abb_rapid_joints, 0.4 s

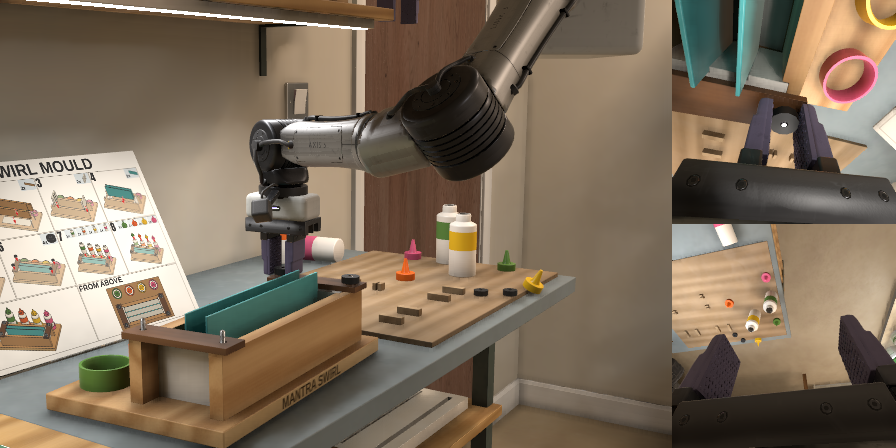R joints 32 131 -38 130 118 -70 40, 250 -500 516, 0 0 -100, -49 -87 0, 94. L joints 32 43 -59 104 48 -86 120, 431 230 121, 1 0 -100, 93 -37 1, 23. Torso joints 740. Base. Camera 307 1485 388, 4 -99 -16, -100 -4 0
T_ROB_R: MoveAbsJ [31.6,131.1,-38.1,129.8,117.9,-69.8,39.8], vmax, fine, tool0;
T_ROB_R: g_MoveTo 94.0;
T_ROB_L: MoveAbsJ [32.0,42.5,-59.5,104.0,48.3,-85.9,119.9], vmax, fine, tool0;
T_ROB_L: g_MoveTo 22.9;
Set_torso [739.8];
Set_base [0.0,0.0,0.0];

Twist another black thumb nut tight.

T_ROB_R: MoveAbsJ [31.6,131.1,-38.1,129.8,117.9,-69.9,39.8], vmax, fine, tool0;
T_ROB_L: MoveAbsJ [38.4,44.7,-68.6,103.9,52.0,-81.4,75.4], vmax, fine, tool0;
T_ROB_L: g_MoveTo 13.9;
Set_base [-0.1,-0.2,0.0];
